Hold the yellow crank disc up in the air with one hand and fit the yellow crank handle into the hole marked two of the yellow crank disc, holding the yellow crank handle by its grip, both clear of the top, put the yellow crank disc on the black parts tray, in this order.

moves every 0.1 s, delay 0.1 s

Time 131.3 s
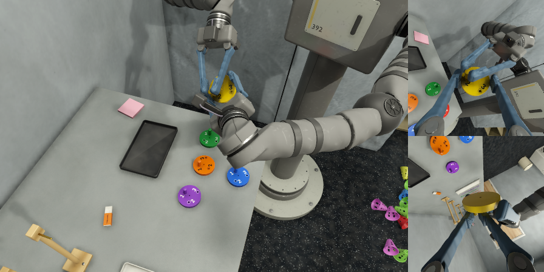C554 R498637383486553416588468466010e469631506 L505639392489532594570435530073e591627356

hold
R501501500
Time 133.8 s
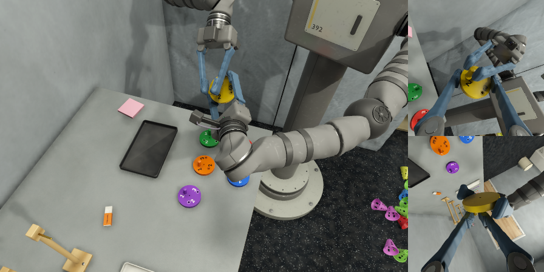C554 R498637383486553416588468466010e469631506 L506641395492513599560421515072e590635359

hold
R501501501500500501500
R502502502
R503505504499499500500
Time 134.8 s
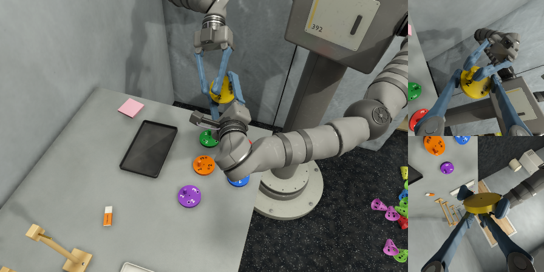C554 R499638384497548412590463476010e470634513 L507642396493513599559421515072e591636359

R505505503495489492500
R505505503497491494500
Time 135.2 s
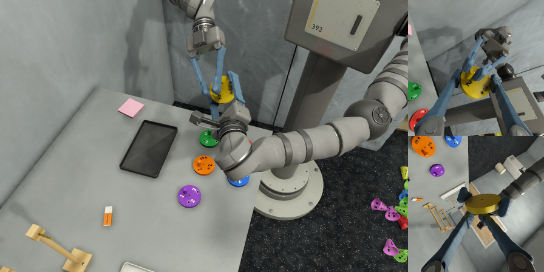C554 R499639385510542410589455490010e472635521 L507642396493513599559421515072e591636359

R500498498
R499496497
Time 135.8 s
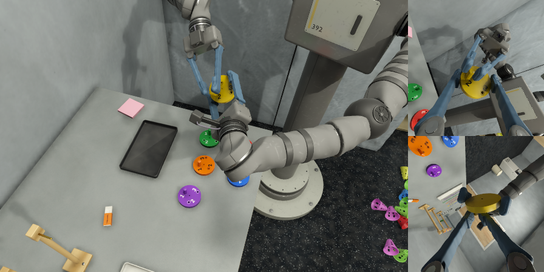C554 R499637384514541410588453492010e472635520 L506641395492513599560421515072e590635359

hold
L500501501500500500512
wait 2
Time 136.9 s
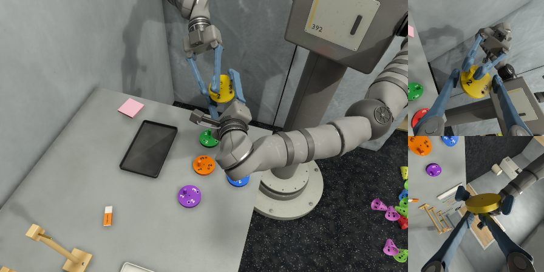C554 R498637384514541410588453492010e472635520 L506641395491515598559422518084e592635358

L496495491479485498500
L496495491479485499500
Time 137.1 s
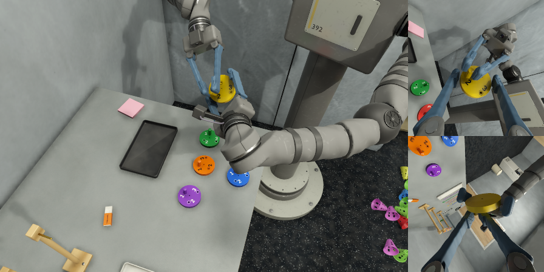C554 R499637384514541410588453492010e472635520 L506640394485526595557424530084e596634354

L496496492483488499500
L497496494487491500500
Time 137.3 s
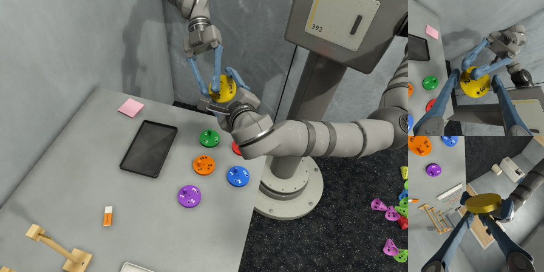C554 R499637384514541410588453492010e472635520 L505639393476538589553428545084e601633350

L498498496492494500477
L499499498
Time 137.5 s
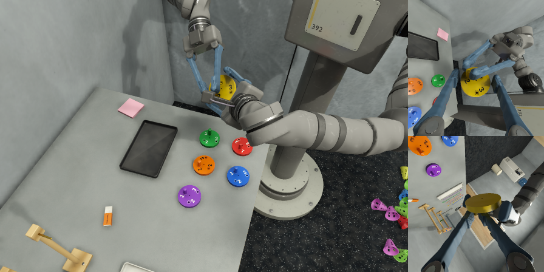C554 R499637384514541410588453492010e472635520 L504639391471546584550432554084e603631348

hold
hold
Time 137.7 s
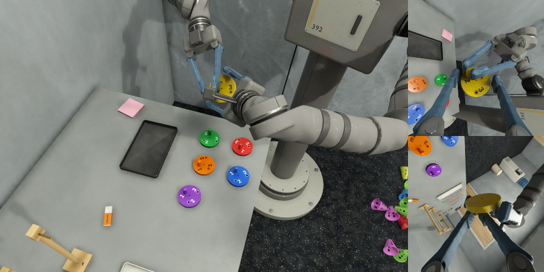C554 R499637384514541410588453492010e472635520 L504639391469549582548434558084e604630347

hold
hold
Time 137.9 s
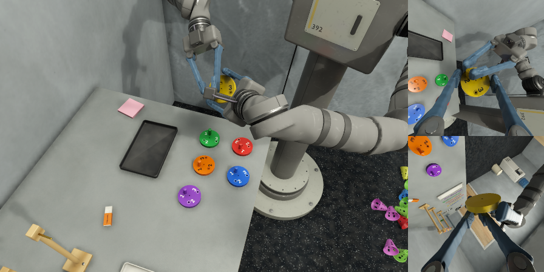C554 R498637384514541410588453492010e472635520 L504638391469549582548434558073e604630347

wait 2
R501500500500500500510
R501500500500500500508
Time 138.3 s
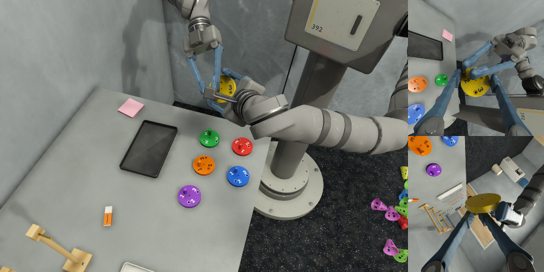C554 R498637384514541410588453492010e472635520 L504638391469549582548434558073e604630347

hold
hold
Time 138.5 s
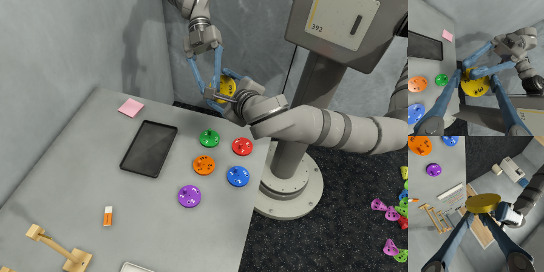C554 R499637384514541410588453492017e472635520 L504638391469549581548434558073e604630347

R498498503
R497494507
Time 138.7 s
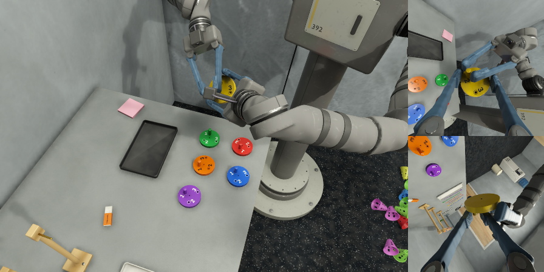C554 R499637384514541410588453492018e472635520 L504638391469549581548434558073e604630347

R494487515
R492481523
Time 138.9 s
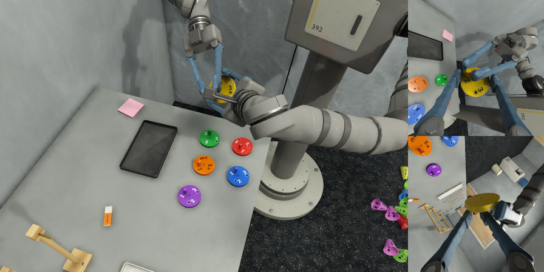C554 R498636384514541410588453492018e472634521 L504638391469549582548434558073e604630347

R487476532500502500500 L495501501499499500500
R481472541500505499500 L484504503496497501500
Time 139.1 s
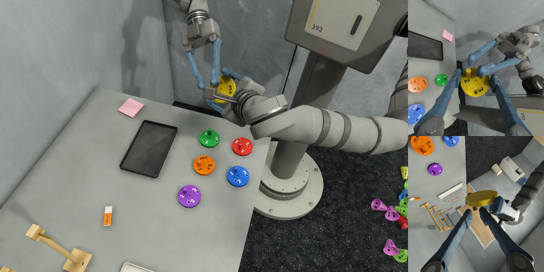C554 R497633388514541410588453492018e472632525 L504638391469549582548434558073e604630347

R474469548500509499540 L470513505492494504500
R468466551501511499540 L455526506488489507500e484510513
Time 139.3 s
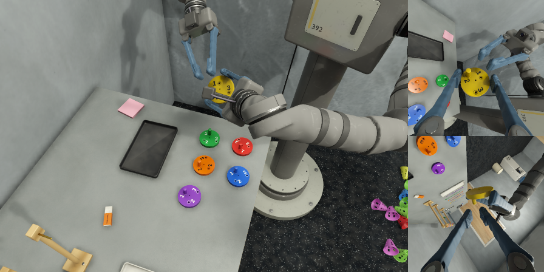C554 R494629395511541410588453490018e474627532 L502639391468550581548435559073e603630347

R464465550501512500540 L447539506485486509500
R461464548500513500540 L445549506483484510500
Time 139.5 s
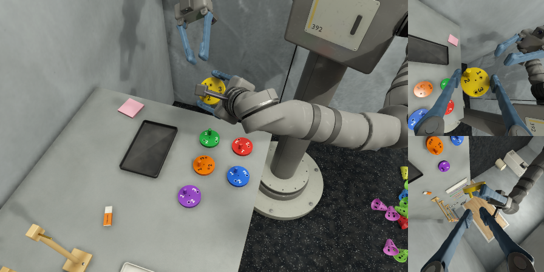C554 R489623404506541409586452484018e478620543 L495643392462553576547441565073e600630350

R460465546500513500540 L447555506482484509500
R462466544500513499500 L451558506482484509500
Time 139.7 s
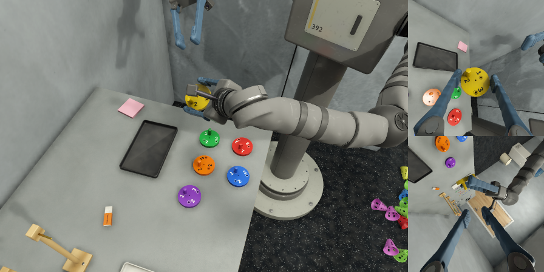C554 R482617412499542409585452477042e484612552 L486651394453558566544450575073e597634353

R468471537500511499500 L453560505482485509500
R477478528499508500500 L456561505482485509500
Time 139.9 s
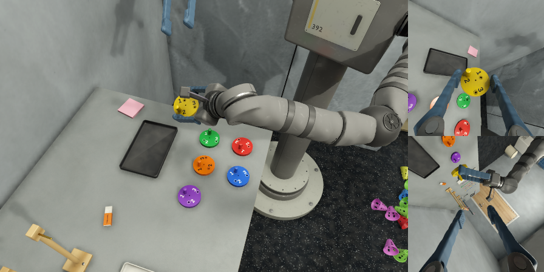C554 R475611420491542409583452470060e490606559 L477661395444562555539461583073e595638356

R486487517 L458562504482486508500e485528527
R493494508 L460564504483486507500
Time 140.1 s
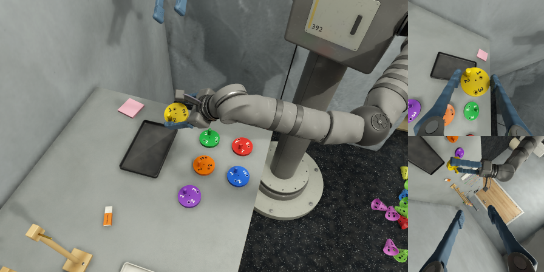C554 R471606426486541410581452466060e494602563 L469671396437564544533472590073e592642359

R497498503500501500500 L464564504484487507500
R499500501 L467562503485488506500
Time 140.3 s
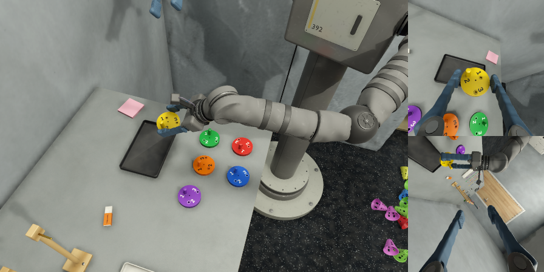C554 R469605428485541410580452465060e496601565 L462682396431565532527482595073e589647365

L473556503488490505500
L478548503491493503500
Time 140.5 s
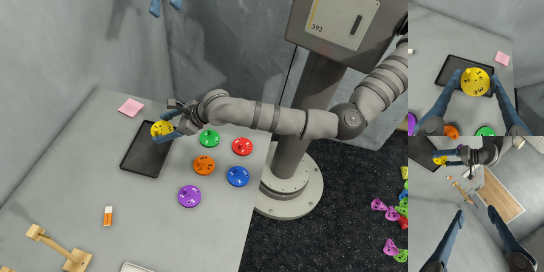C554 R469605428485541410580452464060e496601565 L456693397427565521520492598073e586651371

L485538502
L491527501
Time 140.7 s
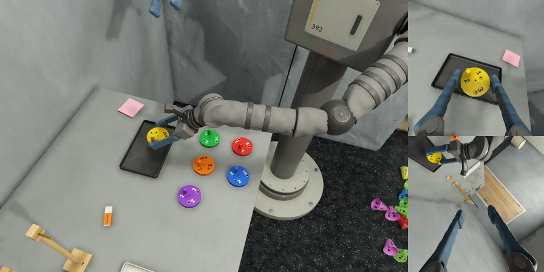C554 R469605428484541410580452464060e496601565 L451702398425564514516498599073e583654378

L495517500
hold
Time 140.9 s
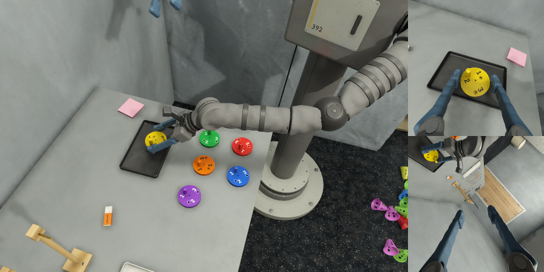C554 R469605428484541410580452464060e496601565 L449707398424564512515499599073e581656382

hold
hold
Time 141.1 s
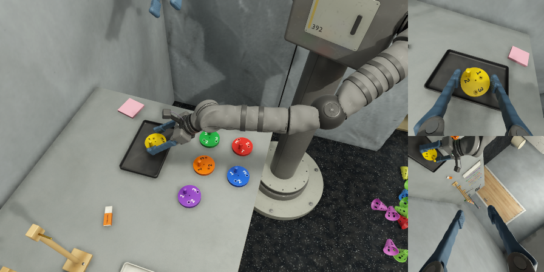C554 R469605428484541410580452464060e496601565 L449710398424564511515500599073e581656383

hold
L500500500
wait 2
L499503500
L499507500
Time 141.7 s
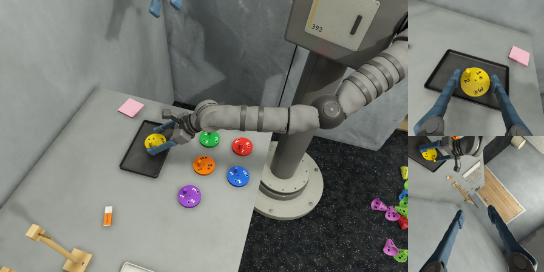C554 R469605428484541410580452464060e496601565 L449710398424564511514500599073e581656383

L498510499
L498511499
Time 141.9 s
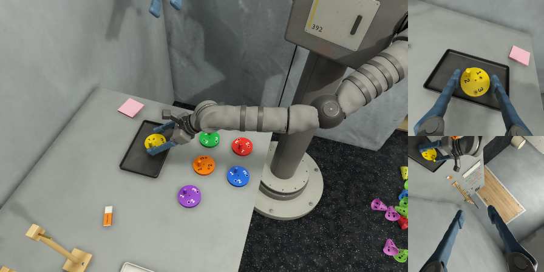C554 R469605428484541410580452464060e496601565 L449711398424564511515500599073e580656384

L499510500
L499508500
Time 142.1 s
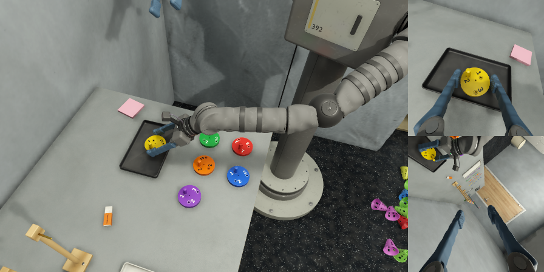C554 R469605428484541410580452464060e496601565 L448712398424564511515500599073e580657386

L500506500
L500504500500500500514
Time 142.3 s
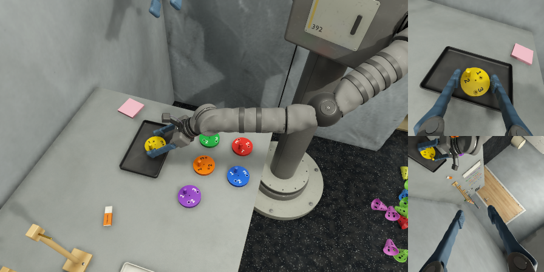C554 R469605428484541410580452464060e496601565 L448714398424564511515500599073e580657387

L500502500
hold
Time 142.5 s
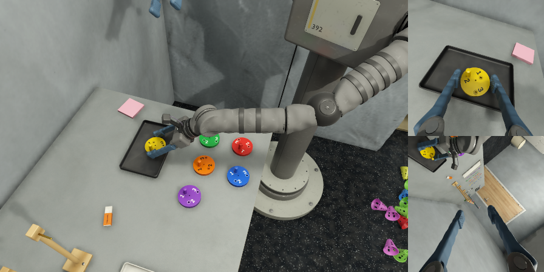C554 R469605428484541410580452464060e496601565 L448715398424564511515500599073e580657387

hold
hold
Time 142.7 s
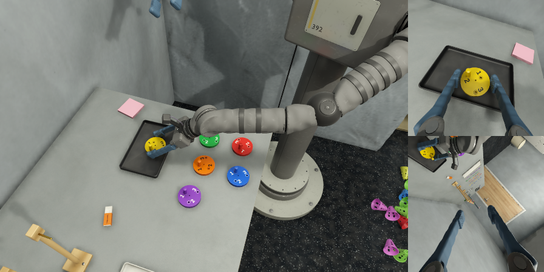C554 R469605428484541410580452464060e496601565 L448715398424564512515500599073e580657387

hold
hold
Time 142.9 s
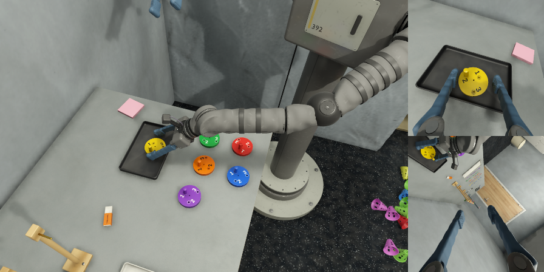C554 R469605428484541410580452464060e496601565 L448715398424564511515500599087e580657387

hold
L501493500
L502485500
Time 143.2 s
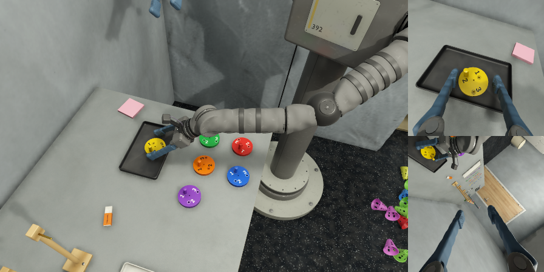C554 R469605428484541410580452464060e496601565 L448715398424564511515500599087e579657387

L507469500
L515457499
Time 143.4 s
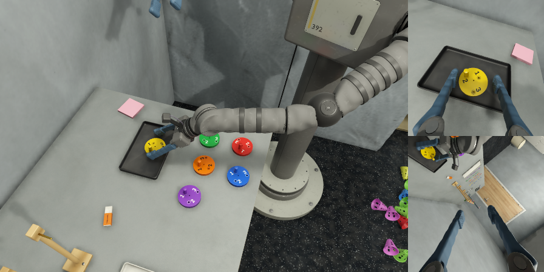C554 R469605428485541410580452464060e496601565 L448713398424564511514500599087e580657386

L528449499
L538449499
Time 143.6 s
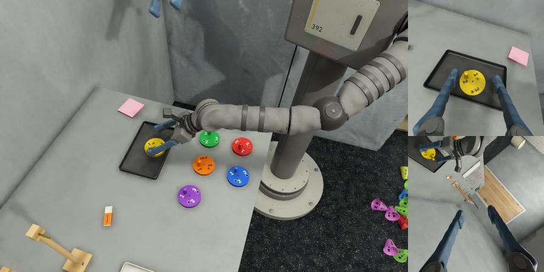C554 R469605428485541410580452464060e496601565 L450706398424564511514500599087e582655380

L536457499
L526469499
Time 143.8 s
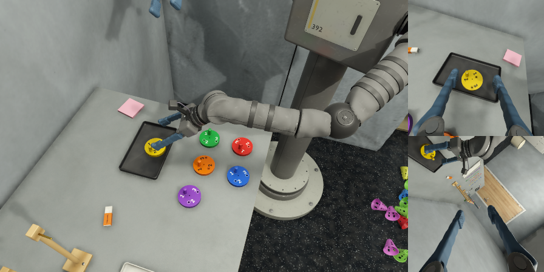C554 R469605428485541410580452464060e496601565 L456697397424564511514500599087e587654371

L514482500
hold
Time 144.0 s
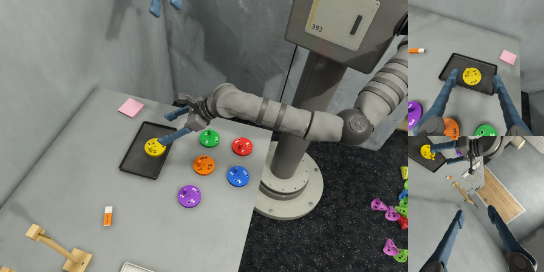C554 R469605428485541410580452464060e496601565 L462691397424564511514500599087e591652366

hold
hold
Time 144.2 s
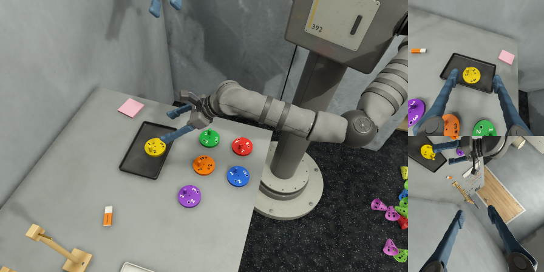C554 R469605428485541410580452464060e496601565 L463689397424564511514500599087e592651364

hold
hold
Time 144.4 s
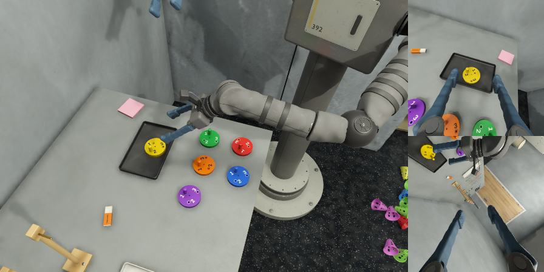C554 R469605428484541410580452464060e496601565 L463689397424564511514500599087e592651364

hold
hold
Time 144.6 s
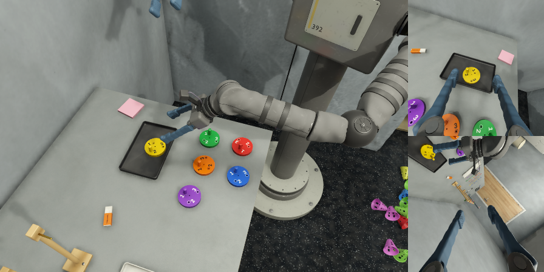C554 R469605428484541410580452464060e496601565 L463689397424564511515500599087e592651364

hold
hold
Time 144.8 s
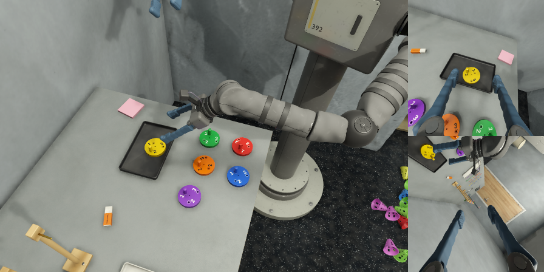C554 R469605428484541410580452464060e496601565 L463689397424564511515500599087e592651364

hold
hold
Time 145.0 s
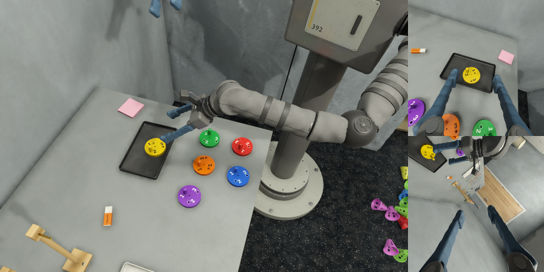C554 R469605428484541410580452464060e496601565 L463689397424564511515500599087e592651364

done
